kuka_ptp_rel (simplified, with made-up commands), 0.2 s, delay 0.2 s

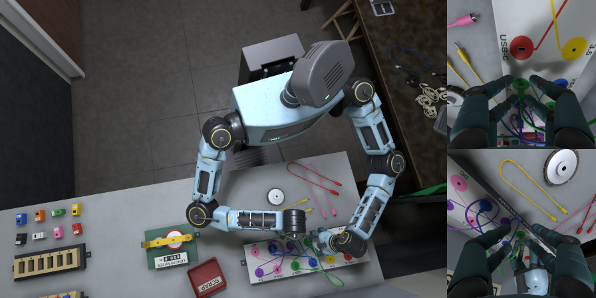R joints 55 32 -56 116 60 -100 -63, 443 -62 165, 19 17 -97, -67 74 0, 31, tips 19 -23 131, 19 23 131, -19 24 131, -19 -24 131. L joints 66 18 -73 74 -106 82 44, 527 22 78, -1 -23 -97, 99 -12 1, 23, tips 19 20 131, 19 -20 131, -19 -12 131, -19 11 131. Torso joints 729. Base. Camera 322 -302 1209, -23 8 -97, 30 95 0

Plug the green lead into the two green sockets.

R: PTP_REL {A1 0.01, A2 -0.01, A3 0.00, A4 -0.06, A5 0.00, A6 0.01, A7 -0.03}
R: GRIP(31.0)
L: PTP_REL {A1 -0.22, A2 -0.13, A3 -0.14, A4 -0.37, A5 -0.12, A6 -0.33, A7 -0.22}
L: GRIP(23.5)
